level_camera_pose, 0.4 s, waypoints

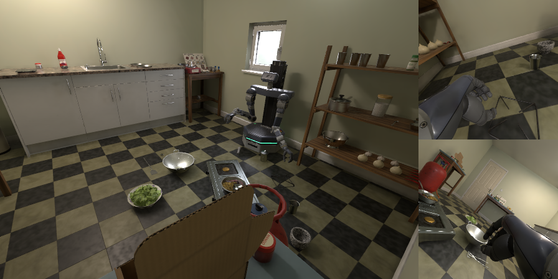R 242 845 2204, -39 77 -51, -47 -64 -61, 2, tips 16 33 125, 21 59 125, 5 41 129, -13 60 122, -28 62 109. L 802 1036 1674, -16 90 -40, -71 18 68, 25, tips 15 -27 125, 21 -67 125, 4 -67 125, -13 -68 122, -28 -70 109. Base. Camera 1241, 1 44 90, 100 -3 0
R560711801461577449453436439002t500500500i500500500m500500500r500500500l500500500 L701759668484590460429518568025t500500500i500500500m500500500r500500500l500500500 B500500500

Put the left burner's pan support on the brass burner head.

R560711801461577449453436439001i500501501m499500500 L701759669484590459429519568025i500499500 B510532496
